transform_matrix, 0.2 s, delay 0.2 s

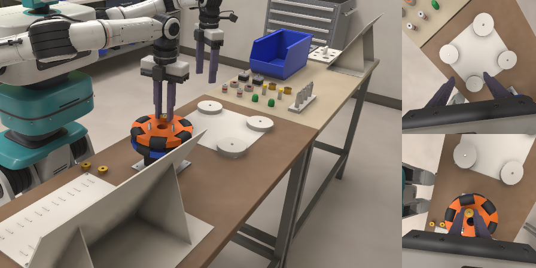R 433 85 1017, 0 0 -100, 99 12 0, 26. L 409 373 1052, 0 0 -100, 83 -56 0, 87. Base. Camera 1008 -764 1520, -41 78 -48, 87 49 6
right matrix: -0.116 0.993 -0.004 0.433 0.993 0.116 0.004 0.085 0.004 -0.004 -1.000 1.017; gripper: 0.026
left matrix: 0.557 0.831 0.000 0.409 0.831 -0.557 -0.001 0.373 -0.001 0.001 -1.000 1.052; gripper: 0.087
base: 0.000 0.000 0.000

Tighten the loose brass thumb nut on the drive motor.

right matrix: -0.151 0.988 -0.006 0.433 0.988 0.151 0.003 0.085 0.004 -0.005 -1.000 1.017; gripper: 0.041
